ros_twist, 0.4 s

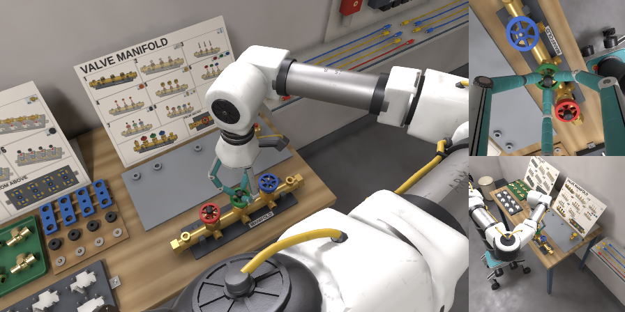R 350 -325 129, 0 0 -100, -63 78 0, 21, tips 0 -16 199, 16 10 199, -14 9 200. Base. Camera 10 -193 769, 55 -20 -81, -38 -92 -3

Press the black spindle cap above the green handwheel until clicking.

twist: {linear: {x: -0.003, y: 0.000, z: 0.009}, angular: {x: -0.01, y: -0.01, z: 0.01}}
gripper: {position: 0.004}
thumb: {thumb_x: 0.000, thumb_y: 0.018, thumb_z: 0.000}
index: {index_x: -0.016, index_y: -0.009, index_z: 0.000}
middle: {middle_x: 0.019, middle_y: -0.011, middle_z: 0.000}
cmd_vel: {linear: {x: 0.000, y: 0.000}, angular: {z: 0.000}}
